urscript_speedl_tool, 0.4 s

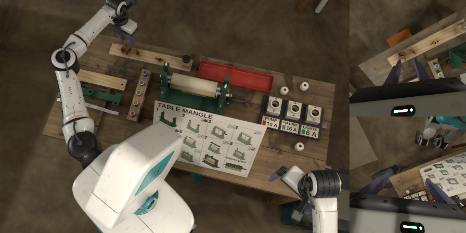R 326 1064 99, 0 100 0, -71 0 70, 128. L -246 1317 791, 1 100 -1, 84 -1 -55, 44. Base. Camera 2214, -3 95 31, 100 3 0

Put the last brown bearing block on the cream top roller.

speedl(in_tool([0.000, 0.000, 0.000, 0.00, 0.00, 0.00]), a=5) # right
rq_move(0) # right
speedl(in_tool([-0.002, -0.062, 0.065, 0.00, -0.01, 0.03]), a=5) # left
rq_move(167) # left
set_base([0.000, 0.000, 0.000])
